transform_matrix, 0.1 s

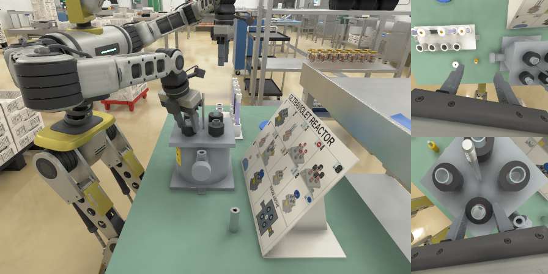R 386 -53 195, 10 33 -94, 96 -29 0, 46. L 419 230 332, 0 0 -100, 1 -100 0, 58. Base. Camera 641 -725 523, -26 85 -45, 96 29 1
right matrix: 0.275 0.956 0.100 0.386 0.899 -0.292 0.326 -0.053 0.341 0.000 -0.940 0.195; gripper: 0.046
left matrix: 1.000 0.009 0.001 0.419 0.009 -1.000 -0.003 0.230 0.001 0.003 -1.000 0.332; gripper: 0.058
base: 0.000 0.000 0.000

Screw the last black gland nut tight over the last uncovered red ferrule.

right matrix: 0.623 0.749 0.226 0.385 0.704 -0.663 0.255 -0.052 0.341 0.000 -0.940 0.196; gripper: 0.037
